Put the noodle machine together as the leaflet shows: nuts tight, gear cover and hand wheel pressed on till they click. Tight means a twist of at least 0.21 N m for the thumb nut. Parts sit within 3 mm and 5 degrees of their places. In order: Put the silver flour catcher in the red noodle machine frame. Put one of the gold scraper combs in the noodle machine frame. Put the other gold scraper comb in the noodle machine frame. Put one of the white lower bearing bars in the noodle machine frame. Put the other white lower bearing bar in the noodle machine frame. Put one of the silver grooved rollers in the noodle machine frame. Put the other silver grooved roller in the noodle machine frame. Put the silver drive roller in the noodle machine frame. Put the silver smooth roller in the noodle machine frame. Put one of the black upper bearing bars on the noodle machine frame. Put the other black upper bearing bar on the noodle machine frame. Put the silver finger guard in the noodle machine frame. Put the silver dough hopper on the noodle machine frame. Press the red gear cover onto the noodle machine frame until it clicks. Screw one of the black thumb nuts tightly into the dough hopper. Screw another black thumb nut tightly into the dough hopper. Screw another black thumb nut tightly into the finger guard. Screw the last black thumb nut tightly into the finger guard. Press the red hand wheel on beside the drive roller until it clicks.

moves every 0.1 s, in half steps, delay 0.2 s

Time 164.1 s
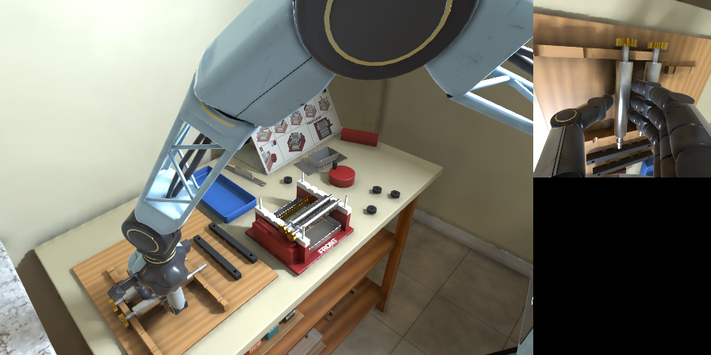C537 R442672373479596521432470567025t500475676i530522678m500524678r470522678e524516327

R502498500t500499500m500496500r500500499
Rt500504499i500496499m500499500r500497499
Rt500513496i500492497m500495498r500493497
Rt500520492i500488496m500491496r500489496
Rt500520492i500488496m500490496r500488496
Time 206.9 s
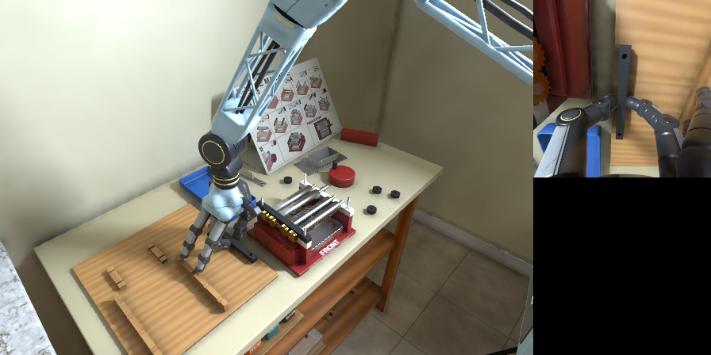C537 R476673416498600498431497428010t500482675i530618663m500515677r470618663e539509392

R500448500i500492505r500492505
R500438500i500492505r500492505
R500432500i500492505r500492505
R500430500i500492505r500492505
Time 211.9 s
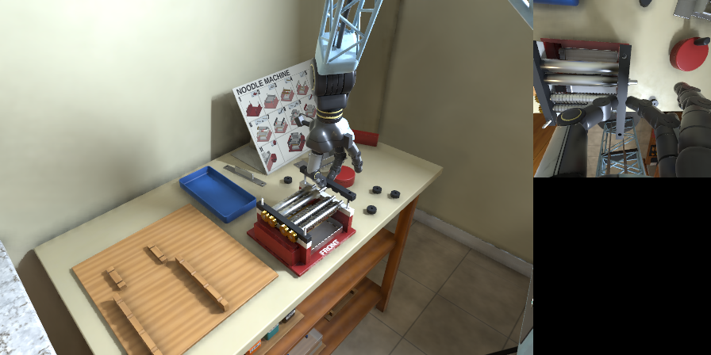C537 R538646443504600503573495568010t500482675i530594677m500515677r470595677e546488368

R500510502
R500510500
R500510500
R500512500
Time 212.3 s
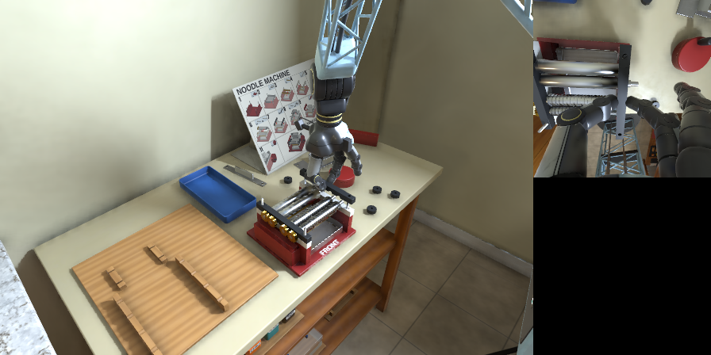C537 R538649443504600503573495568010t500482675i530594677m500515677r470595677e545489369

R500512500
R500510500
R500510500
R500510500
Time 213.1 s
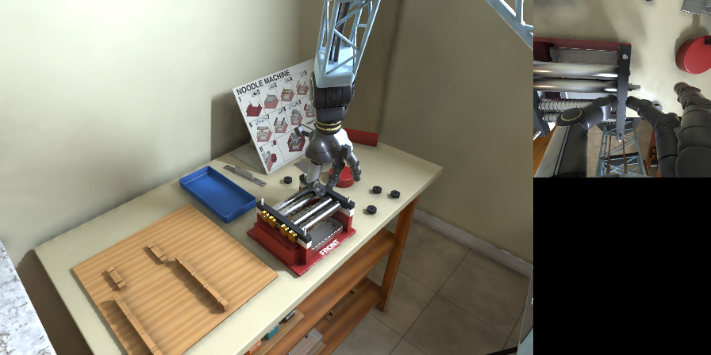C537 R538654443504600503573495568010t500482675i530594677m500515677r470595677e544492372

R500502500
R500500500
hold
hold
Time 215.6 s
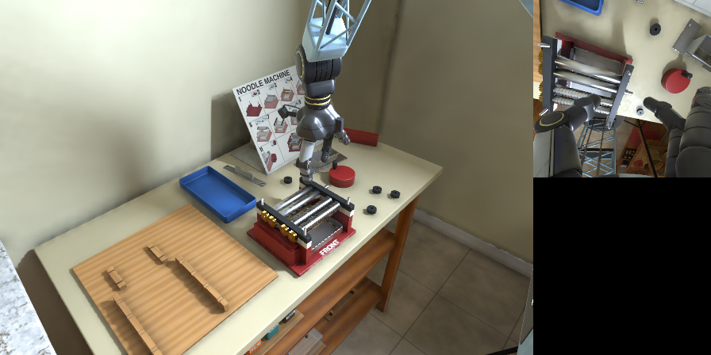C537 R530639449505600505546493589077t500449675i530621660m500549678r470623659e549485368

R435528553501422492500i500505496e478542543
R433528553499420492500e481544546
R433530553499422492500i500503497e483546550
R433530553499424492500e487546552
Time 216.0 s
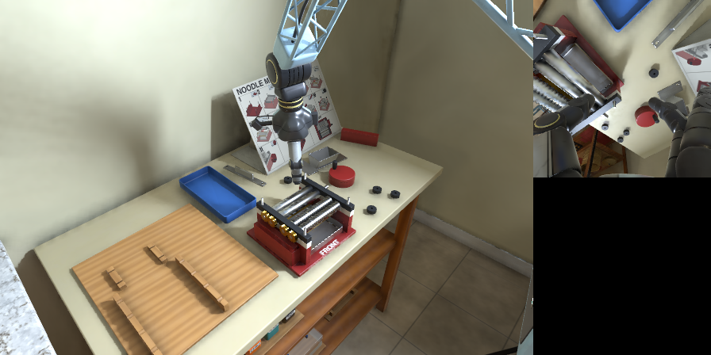C537 R514646462509599509482493598093t500441675i530624657m500557678r470622659e543497379

R435526553497426492500e489548551
R437524553497434492500
R441518551497448494500
R443514550498464496500
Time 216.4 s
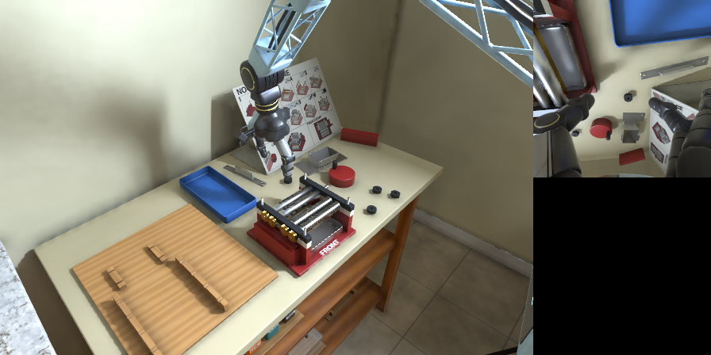C537 R500652473510599511433498574093t500440675i530625656m500557678r470623659e540508391

R447506552500480498500
R449504550
R451502548
R451502548
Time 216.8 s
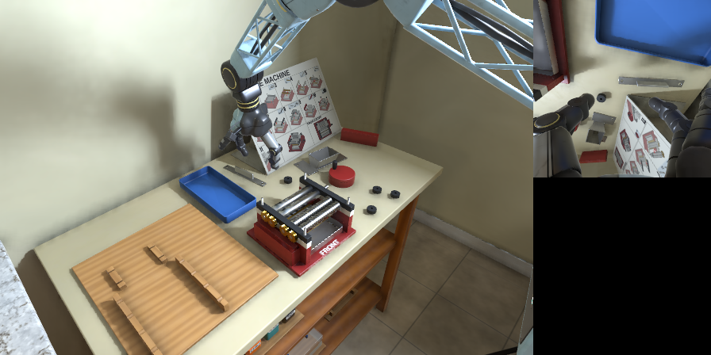C537 R490654483511599512421501561093t500440675i530625656m500557678r470623659e538516397

R456512543
R464524536
R475540525
R486550518
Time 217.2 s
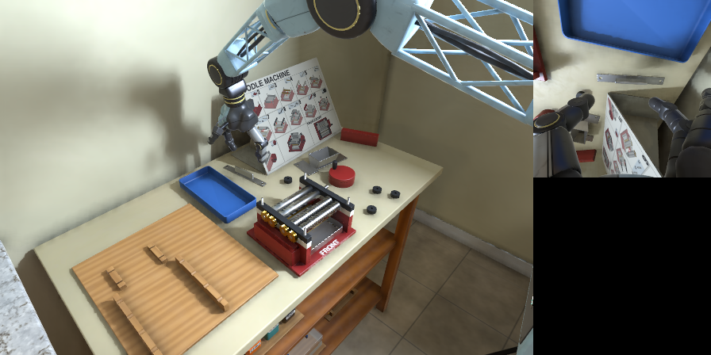C537 R479656493511599512421501561093t500440675i530625656m500557678r470623659e535532405

R495550509
R498540502
R498522498
R500510498
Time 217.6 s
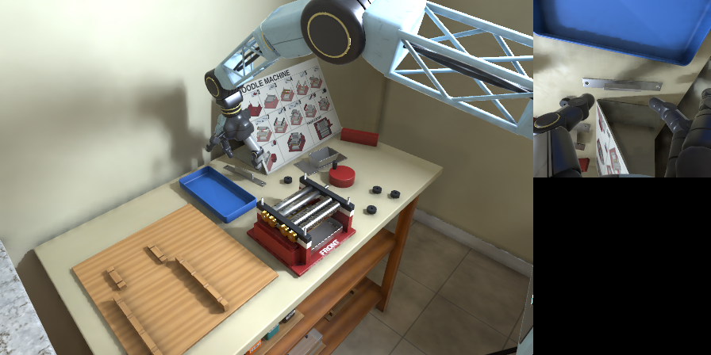C537 R477666496511599512421501561093t500440675i530625656m500557678r470623659e534541409

hold
hold
R500500500
hold
hold
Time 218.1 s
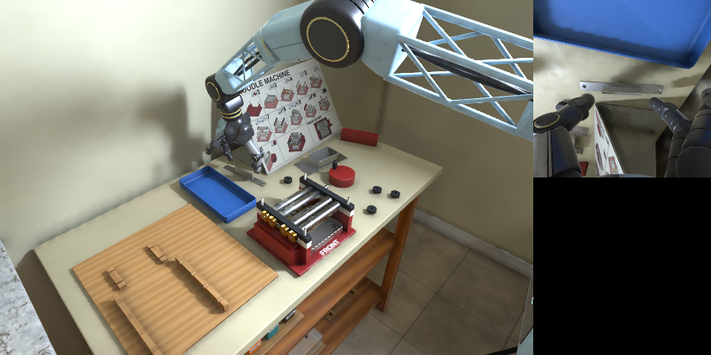C537 R477668496510599512421500561093t500440675i530625656m500557678r470623659e534542409

hold
R500506500
R500514500
R500526500
R500530500500498500500
R500528498
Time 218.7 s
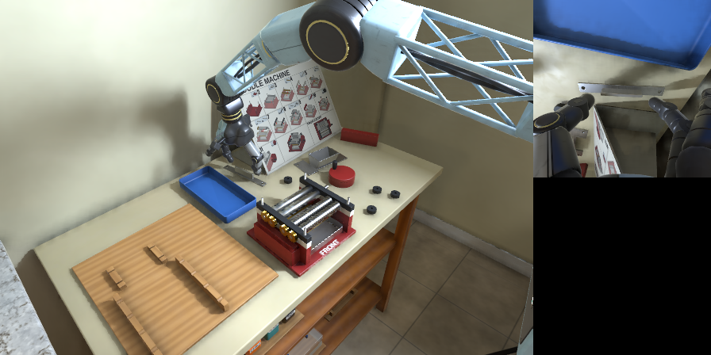C537 R477671496510599512421500561093t500440675i530625656m500557678r470623659e534544409

R500520500
R500510500
hold
hold
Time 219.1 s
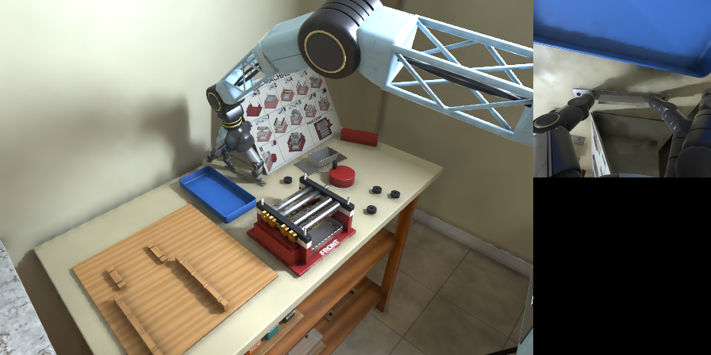C537 R477675495510599512421501561093t500440675i530625656m500557678r470623659e533547410

R500502500t500504500m500496500r500502498
Rt500505500m500494500
hold
Rt500504501m500494501
Rt500505501m500494501
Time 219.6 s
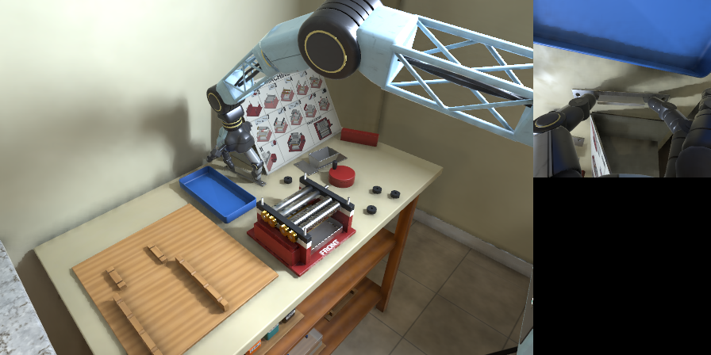C537 R477675495510599513421500561087t500444675i530625656m500554677r470622660e533547410

R502500500t500505500
Rt500499500m500495500
Rt500499500m500495500
Rm500495500
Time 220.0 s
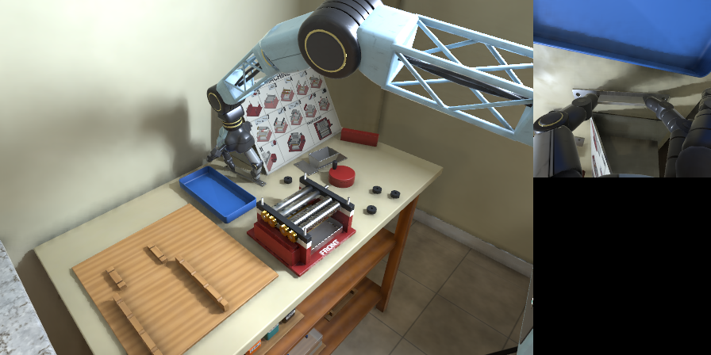C537 R477675495510599513421500561080t500447676i530625656m500550678r470622660e533546410

Rm500495500
R500498500m500495500
R500492500t500506499i500497502m500492499r500502498
R500478500t500512499i500493506m500483498r500498501
R500462500t500518498i500493506m500476495r500494505
R500446500i500492506r500493506
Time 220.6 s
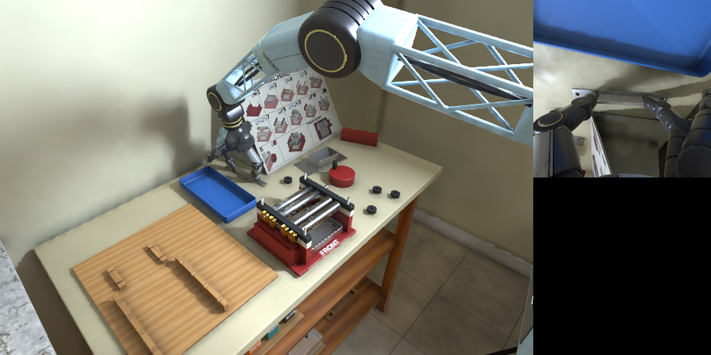C537 R477674495510599512421500561076t500447676i530623658m500546678r470621660e534545410

R500438500t500519498i500492506m500475495r500494504
R498430500t500518498i500492506r500495503
R500428498i500492505r500495503e504458483
R500428500i500492505r500493504
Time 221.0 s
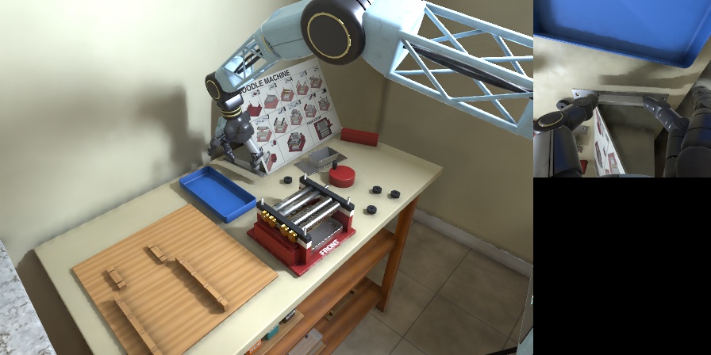C537 R477663495510599513420500561074t500448676i530614665m500545678r470611668e535537408

R500430500i500492505r500492505
R500430502i500492505r500493504
R500428502i500492504r500494503
R500428500i500493503
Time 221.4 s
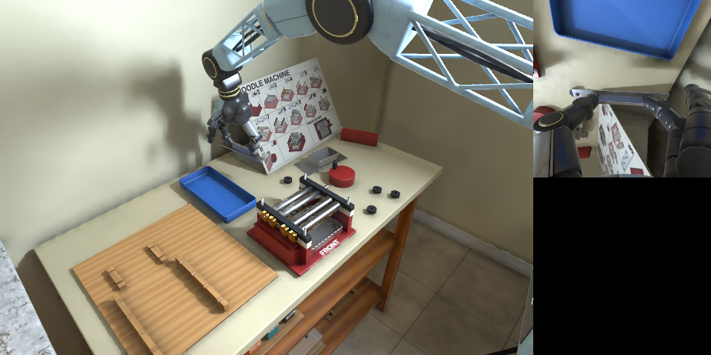C537 R477648495510599513421500561074t500448676i530604671m500545678r470604672e537528405

R502430498i500495502r500497501
R509438491500504500500i500496502r500497501
R518448478500510500500r500496501
R532464460498518498500
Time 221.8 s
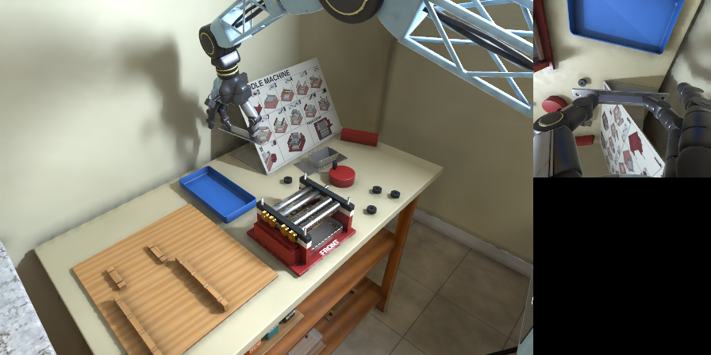C537 R477633495510599513421500561074t500448676i530596675m500545678r470598675e539520403

R546480443498526498500
R561494427500534498500
R567502414500540500500e507436431
R573506410500542498500
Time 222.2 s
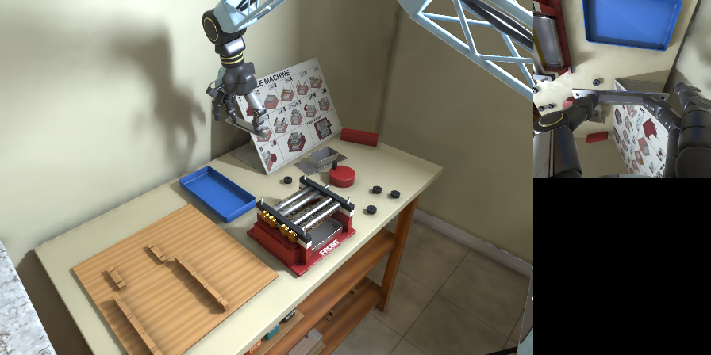C537 R485626486512599511431500572074t500449676i530594677m500546678r470594676e542507393

R573510410498542498500
R575510410498542498500
R575508411498542498500
R573508410498542498500
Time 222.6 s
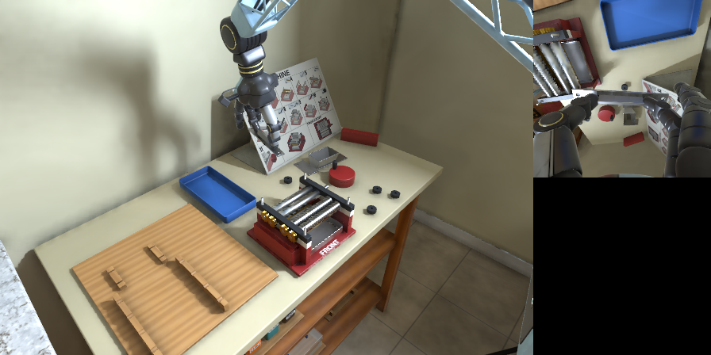C537 R500628467514599507456500590074t500448676i530594677m500545678r470594676e545494379

R571510412500544498500
R569510412500550498500e512470444
R565510413498556498500e508476447
R559514413498564498500
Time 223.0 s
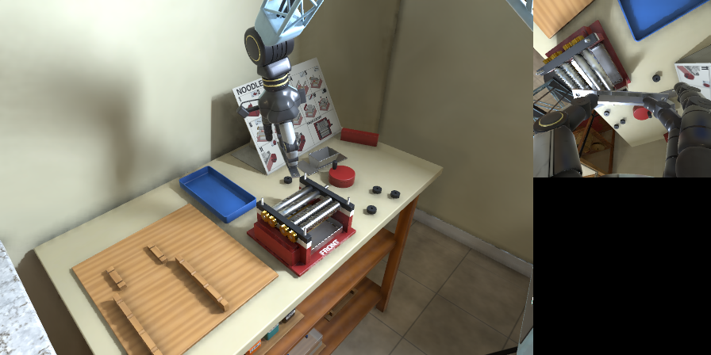C537 R516630448515599502487500599074t500448676i530594677m500545678r470594676e549485367

R554516418498572498500
R550520420498574498500
R546522427498570498500
R538528440498560500500
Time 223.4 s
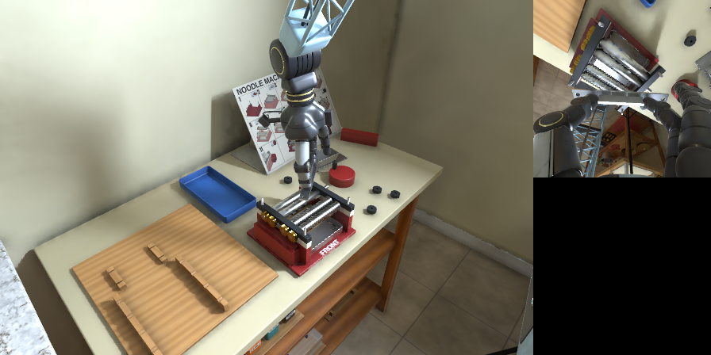C537 R527633431515599495529500596074t500448676i530594677m500545678r470594676e550482360

R527532455500546500500
R517530470500528498500
R508524485498512498500
R504514496498504500500
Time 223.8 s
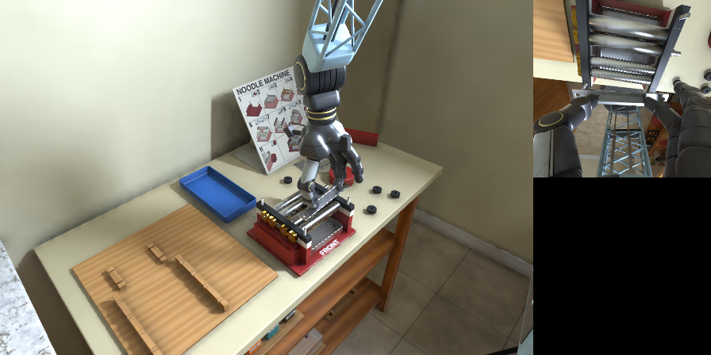C537 R535639417511599489570500571074t500448676i530594677m500545678r470594676e550481355

R502506500
hold
hold
hold
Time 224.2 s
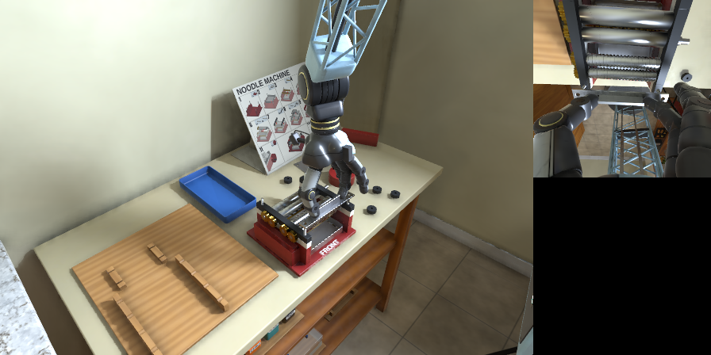C537 R536642416511599488573501569074t500448676i530594677m500545678r470594676e549482356

hold
hold
hold
hold
R502502500504500502500
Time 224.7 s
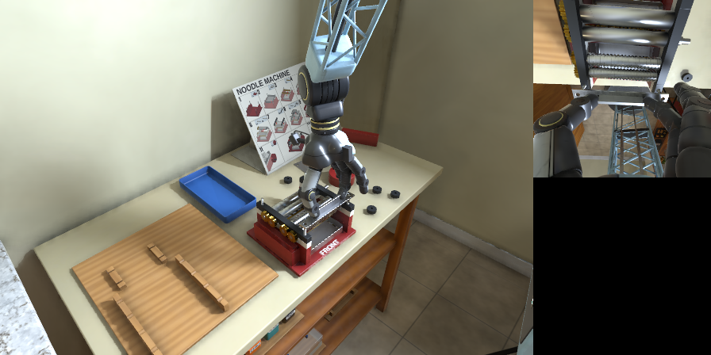C537 R536642416511599488572501569074t500448676i530594677m500545678r470594676e549482356

R504504498511500507500
R504506498511500509500
R502504500
R500508500
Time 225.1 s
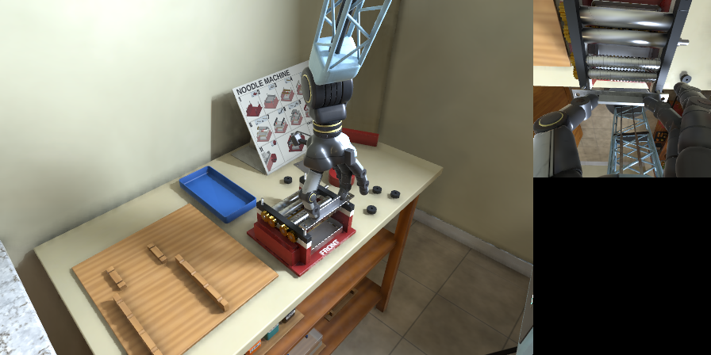C537 R536643416507600493572500569074t500448676i530594677m500545678r470594676e551480355

R498510500
R500510498
R500510500
R500510500
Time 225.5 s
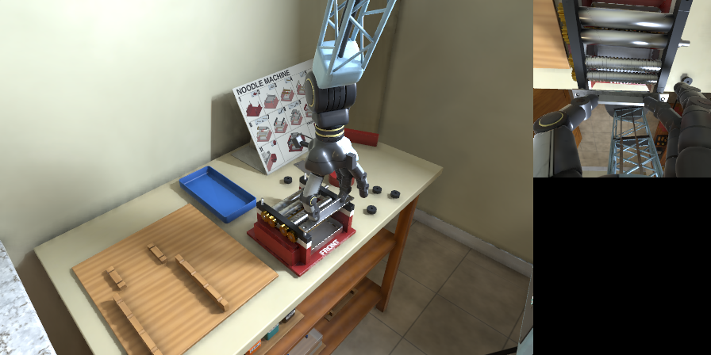C537 R536645416506600494572500569074t500448676i530594677m500545678r470594676e550481356

R500510500
R502510500
R502510502
R500512500
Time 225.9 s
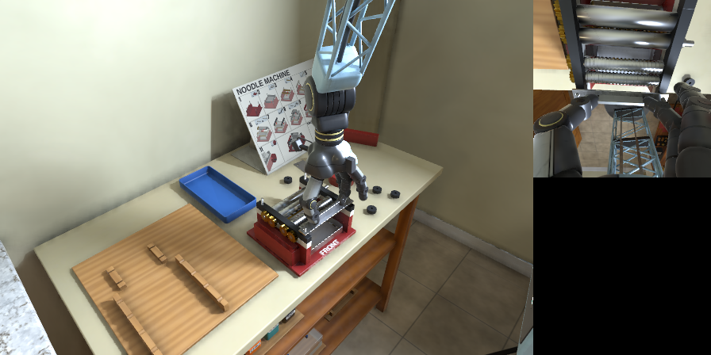C537 R536648416507600494572500569074t500448676i530594677m500545678r470594676e549483357

R500508500
R500504500
R500500500
hold
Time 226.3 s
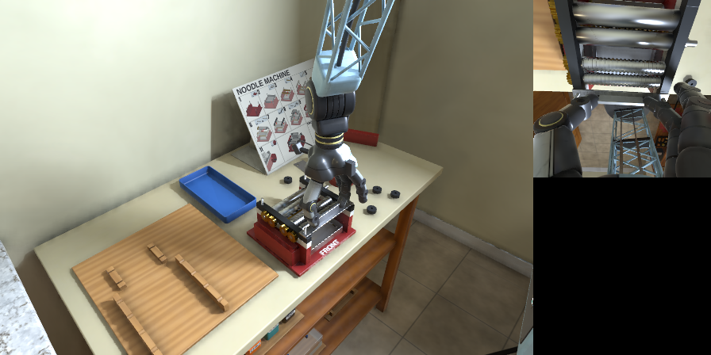C537 R536649416506600494572500569074t500448676i530594677m500545678r470594676e548483358

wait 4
R500502500t500511499m500484498
Rt500502500m500497500
Rt500499500m500501500
R500500500
Rt500499500
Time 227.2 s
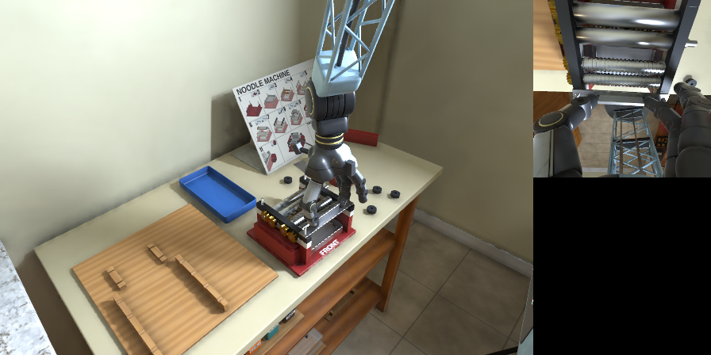C537 R536649416506600494572500569076t500447676i530594677m500547678r470594676e548483358

Rt500499500m500501500
R500496500t500495501i500502499m500504500r500502499
R500490500t500485501i500515492m500510500r500513493
R500474500t500483500i500517491m500512500r500520489
R500458502i500517490m500511500r500518490
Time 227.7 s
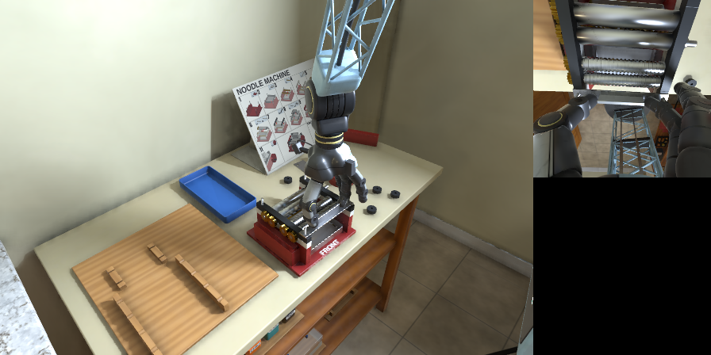C537 R536649416506600494572500569082t500444677i530595676m500550678r470595675e548483358

R501444506i500516489r500517489
R501438514t500498499i500513490r500511492
R504450534i500510492r500508494
R506470560502502500500t500502500
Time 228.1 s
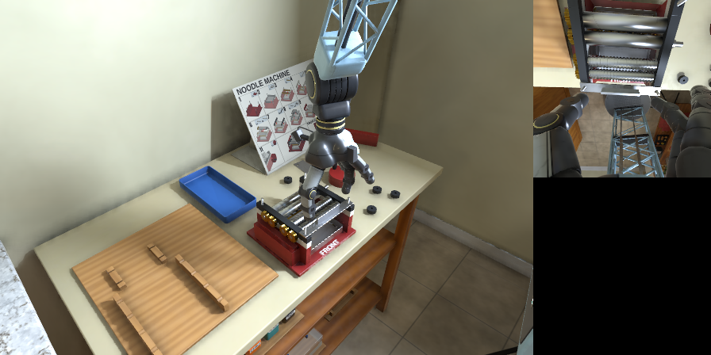C537 R536637417506600494573500569110t500428676i530619662m500562678r470621660e555477353

R508494590502504500500t500502500r500502498
R510510610502504502500t500503500i500501499
R511520622502504502500t500503500
R512524627502506504500t500503500e475548583
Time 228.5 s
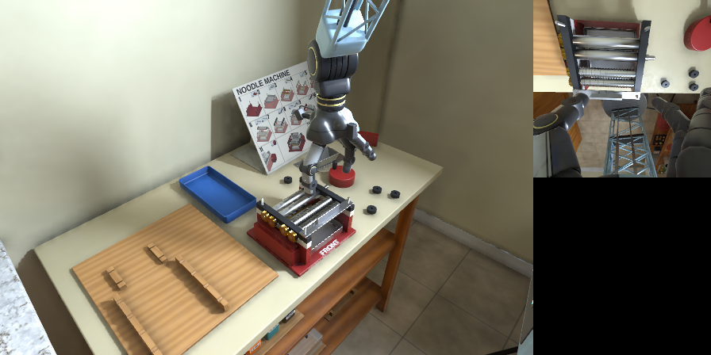C537 R538634434506600495574499567108t500430676i530624657m500562678r470624657e553479362

R512526627504506504500t500503500
R512526627504506504500t500503500
R512524627
R512526627504504504500
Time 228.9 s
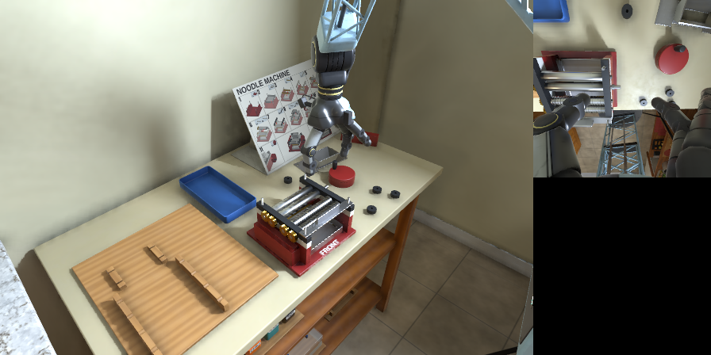C537 R540640461504600496576499564105t500434676i530625657m500562678r470625657e549490381

R512526627504506504500
R512526627504506504500
R511526625504506504500
R511530620504506504500e509566580
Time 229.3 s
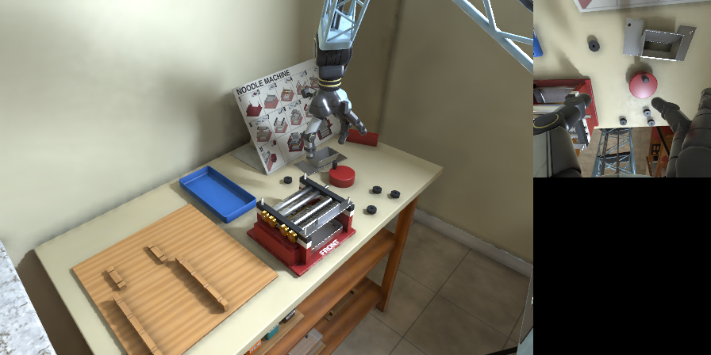C537 R543645488503600498579499562104t500435676i530625657m500562678r470625657e549503400

R509538600504504504500e507566570
R506550578504502504500e506562560
R501556550504502504500
R499558526
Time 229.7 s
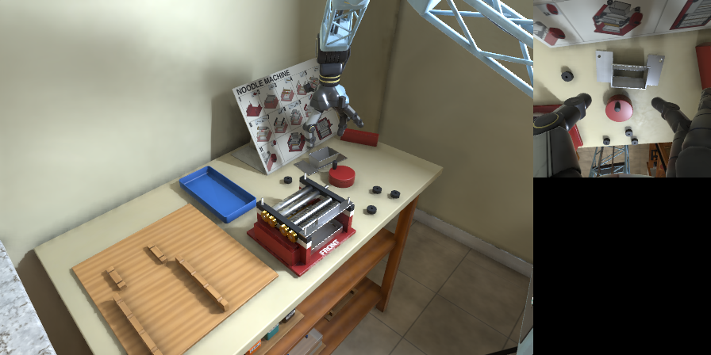C537 R545654510501600499580500560104t500435676i530625657m500562678r470625657e550518416

R499546508
R498530500
R500514498
R500506498
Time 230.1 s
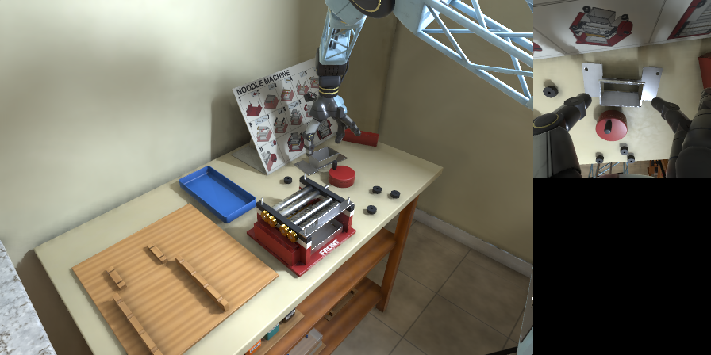C537 R545663514500600500581500559104t500435676i530625657m500562678r470625657e550525421

hold
hold
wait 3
R500506500
R500514500
